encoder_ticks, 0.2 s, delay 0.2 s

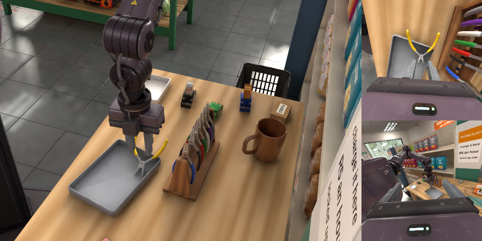R joints 0 54 29 139 -58 50 -95, 313 -111 401, -4 100 -7, 99 3 -15, 110. L joints -31 111 12 128 -64 -2 93, 346 355 75, 3 6 -100, 68 73 7, 30. Torso joints 724. Camera 964 111 729, -66 37 -65, 45 89 5
2047,2659,2379,3629,1392,2614,973,110,1694,3307,2182,3502,1316,2024,3110,30,724

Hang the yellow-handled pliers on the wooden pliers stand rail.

2048,2660,2377,3628,1392,2613,972,110,1654,3313,2186,3489,1345,2007,3110,26,724
